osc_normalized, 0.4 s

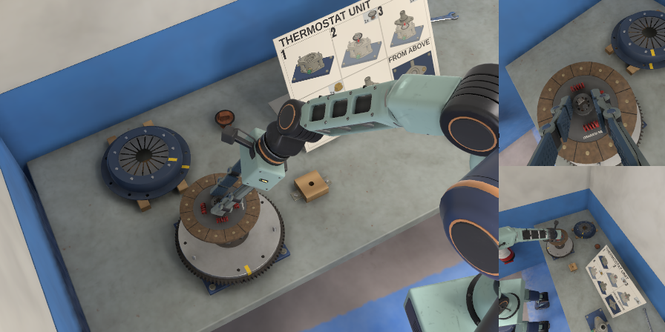R 356 476 189, 7 58 -81, 99 -13 0, 33. Base. Camera -317 478 1254, 57 -6 -82, -19 -98 -6

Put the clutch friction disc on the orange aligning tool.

[0.014, -0.044, -0.032, 0.000, 0.000, 0.000, 0.71, 0.000, 0.000, 0.000]
